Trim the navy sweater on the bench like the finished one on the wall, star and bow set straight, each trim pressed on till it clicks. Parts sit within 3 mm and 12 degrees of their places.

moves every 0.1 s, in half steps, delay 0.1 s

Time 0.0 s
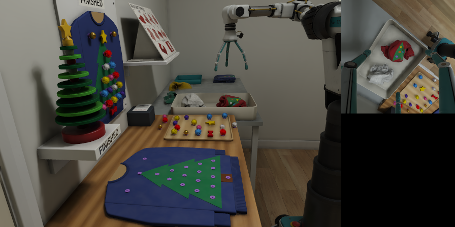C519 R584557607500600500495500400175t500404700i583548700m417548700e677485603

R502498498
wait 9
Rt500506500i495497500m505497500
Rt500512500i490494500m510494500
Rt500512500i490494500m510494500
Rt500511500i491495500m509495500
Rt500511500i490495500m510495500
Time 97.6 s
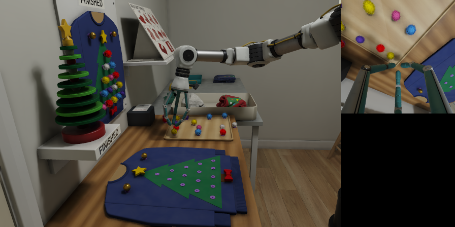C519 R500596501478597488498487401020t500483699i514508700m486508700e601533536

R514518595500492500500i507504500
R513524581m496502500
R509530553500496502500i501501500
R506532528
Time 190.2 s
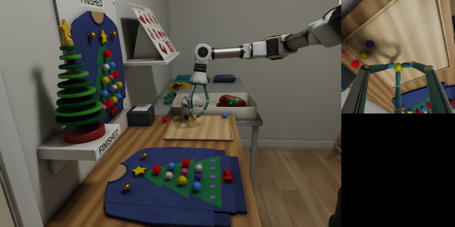C519 R525597525483597480536487407020t500484699i514509699m485508699e626527549

R496488364e467512488
R496494362
R496496360
R494496359
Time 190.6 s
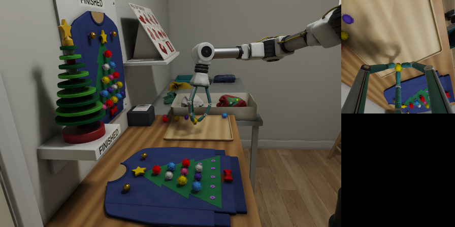C519 R524595504483597480536487407020t500484699i514509699m486508699e621529547

R494498359
R494498359
R494498361
R496498360
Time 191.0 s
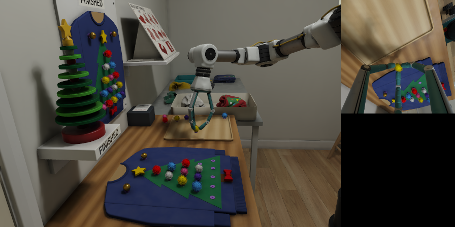C519 R523595481483597480536487407020t500484699i514509699m486508699e612534542

R496498360i491493497m510496497
R496496362500502500500
R496496364
R496500374
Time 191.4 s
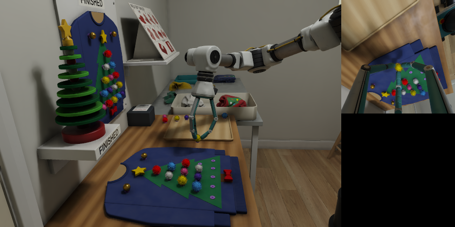C519 R522595458483597480535487407019t500484699i514508699m487509699e600539533

R497502390
R497508414
R500514440
R500514464m509494497
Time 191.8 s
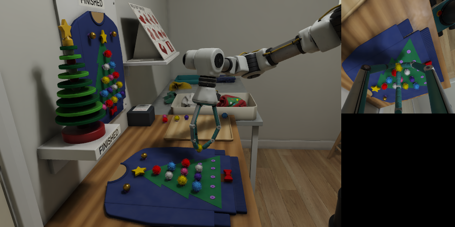C519 R521596441483597481535487407019t500484699i514508699m487509699e589542523

R501510480
hold
R502500496
hold
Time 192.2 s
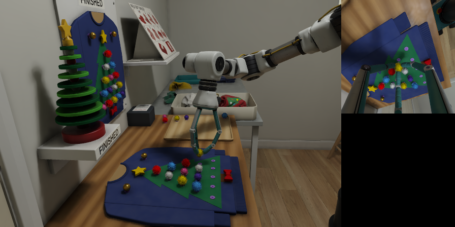C519 R521598438483597480535487407020t500484699i515508699m486509699e588544520

hold
hold
R502516496i488494496m510494496
R502532496
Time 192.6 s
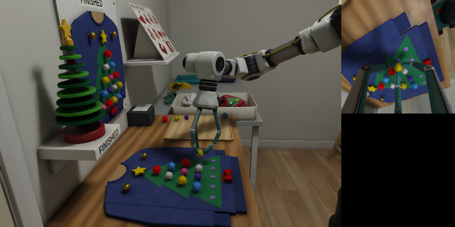C519 R521598438483597480535487407021t500484699i515508699m485509700e588544520

R502538496
R502530496
R502520498
R502514498
